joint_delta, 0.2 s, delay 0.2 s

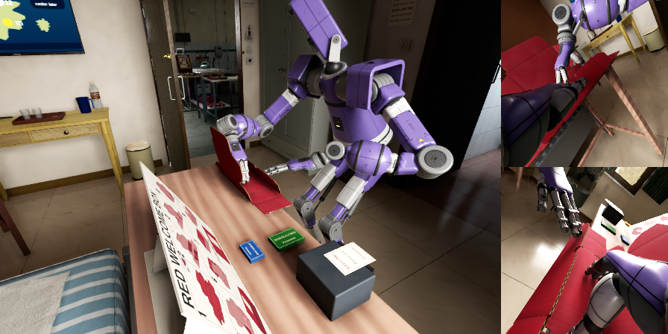R joints 69 20 -32 89 66 -86 -50, 519 -42 775, 1 2 -100, 7 100 2, 96, tips 16 -10 123, 21 106 124, 2 108 125, -13 107 122. L joints 24 54 -32 139 17 -43 25, 370 100 763, 24 -18 -95, -74 60 -30, 31, tips 56 -104 75, 27 -145 95, 4 -154 101, -15 -143 100. Torso joints 350. Base. Camera 906 816 1254, -41 -81 -43, -89 46 -2

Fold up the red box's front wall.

R501498490489487497503491t501502501i500501499m500490502r500500500 L577480469455558456473498t500500500i500500500m500500499r494491489 B500500500
